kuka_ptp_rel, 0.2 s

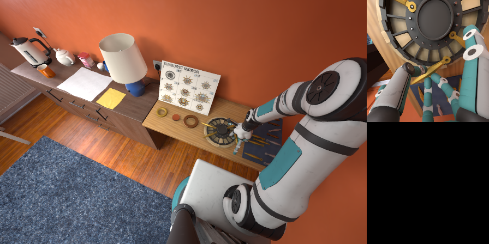R joints -4 25 132 0 23 72, 440 30 63, 0 0 -100, 38 -93 0, 15, tips 0 -15 146, 101 -33 138, 9 12 146, -9 13 146, -101 -33 138. Torso joints 710. Base. Camera 3 214 830, 46 20 -87, 40 -91 0

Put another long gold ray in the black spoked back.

PTP_REL {A1 -3.04, A2 -0.61, A3 2.73, A4 0.40, A5 -2.04, A6 -12.29}
GRIP(0.5)
